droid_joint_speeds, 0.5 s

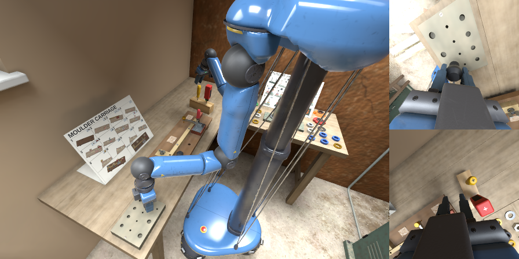R joints 34 7 123 4 -108 -8, 443 -442 262, 34 -15 -93, -41 -91 0, 26. L joints 43 -9 113 -1 -103 9, 294 419 101, 0 1 -100, 79 -62 -1, 36. Torso joints 785. Base. Camera 18 721 814, 26 -73 -63, -92 -39 8

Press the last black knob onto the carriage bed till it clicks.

[0.00, 0.00, 0.00, 0.00, 0.00, 0.00, 0.72, -0.90, 0.08, 0.16, 0.00, -0.25, 0.03, 1.00, 0.000, 0.000, 0.000, 0.000]
